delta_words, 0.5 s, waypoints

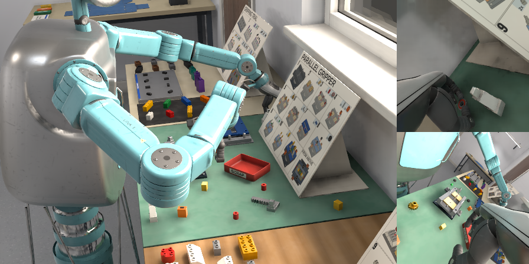R 5 639 1214, 0 100 0, -15 0 99, 27, tips 16 18 107, 16 76 108, 7 44 74. L 231 777 1735, 2 100 0, -99 1 16, 8, tips 18 -30 106, 18 -62 108, 6 -43 72. Base. Camera 773, -3 42 91, 100 6 0

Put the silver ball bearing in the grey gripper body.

R right 0 tipaway 1 tipleft 1 close 1t500500500i500500500m500500500 L up 28 cw 1 close 1t499501499i500503499m500500494
